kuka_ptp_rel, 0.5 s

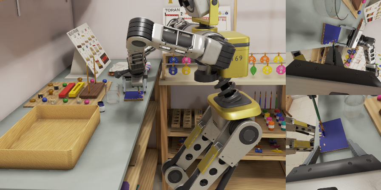R joints 85 99 -113 115 -47 52 -92, 300 -301 17, 13 73 -67, 98 -18 0, 89. L joints 111 7 -122 113 -69 7 78, 299 -160 97, -11 -76 -64, -12 -63 76, 5. Torso joints 317. Base. Camera 506 1539 591, -13 -94 -31, -99 14 -4

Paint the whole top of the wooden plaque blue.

R: GRIP(78.9)
L: PTP_REL {A1 0.45, A2 -0.15, A3 -2.11, A4 0.90, A5 -0.63, A6 -2.23, A7 0.24}
L: GRIP(0.0)
